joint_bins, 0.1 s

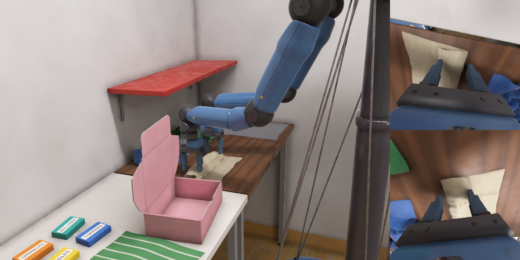R joints -13 19 69 1 -91 -77, 523 -106 37, -5 0 -100, -100 0 5, 58. L joints -14 20 68 -1 -91 -76, 529 107 39, -5 3 -100, 100 0 -5, 58. Torso joints 776. Base. Camera -91 1332 642, 42 -86 -31, -90 -42 -5

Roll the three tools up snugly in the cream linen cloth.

128 128 125 128 131 128 157 128 128 125 128 131 128 158 128 128 128 128
